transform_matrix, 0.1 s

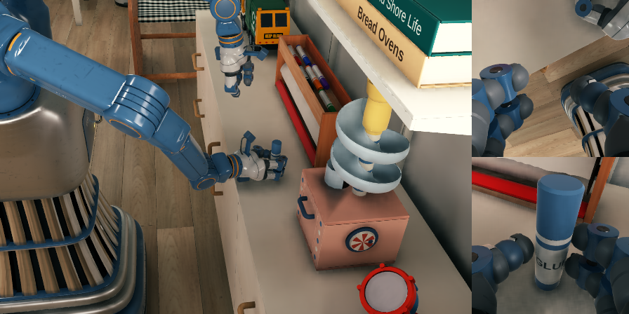R 642 -103 43, 90 38 -19, 39 -92 4, 27, tips 0 -25 115, 13 25 117, -17 24 117. L 560 -2 218, 18 5 -98, -45 -88 -13, 31, tips 0 27 116, 15 -26 117, -16 -26 118. Camera 372 -1107 805, 14 80 -59, 99 -15 3
right matrix: 0.162 0.394 0.905 0.642 0.111 -0.918 0.380 -0.103 0.980 0.039 -0.193 0.043; gripper: 0.027; thumb: 0.000 -0.025 0.115; index: 0.013 0.025 0.117; middle: -0.017 0.024 0.117
left matrix: 0.875 -0.449 0.181 0.560 -0.464 -0.885 0.049 -0.002 0.138 -0.127 -0.982 0.218; gripper: 0.031; thumb: 0.000 0.027 0.116; index: 0.015 -0.026 0.117; middle: -0.016 -0.026 0.118

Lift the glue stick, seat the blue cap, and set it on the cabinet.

right matrix: 0.162 0.394 0.905 0.642 0.111 -0.918 0.380 -0.103 0.981 0.039 -0.192 0.043; gripper: 0.041; thumb: 0.000 -0.033 0.116; index: 0.014 0.031 0.117; middle: -0.015 0.032 0.117
left index: 0.016 -0.026 0.117; middle: -0.015 -0.026 0.118
